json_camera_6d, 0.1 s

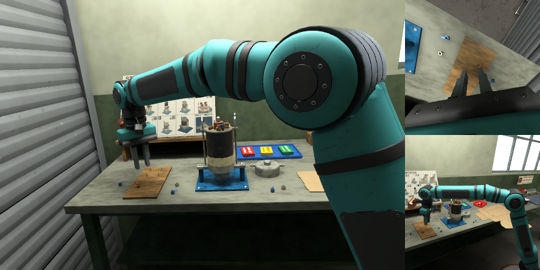R -195 92 779, 8 96 28, -82 22 -53, 24. Camera 385, -8 -96 -28
{"arm": {"position": [-0.195, 0.092, 0.779], "rotation": [0.571, 0.182, -0.801, -0.817, 0.224, -0.531], "gripper": 0.024}}

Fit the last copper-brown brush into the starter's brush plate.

{"arm": {"position": [-0.213, 0.122, 0.781], "rotation": [0.561, 0.189, -0.806, -0.824, 0.216, -0.523], "gripper": 0.024}}
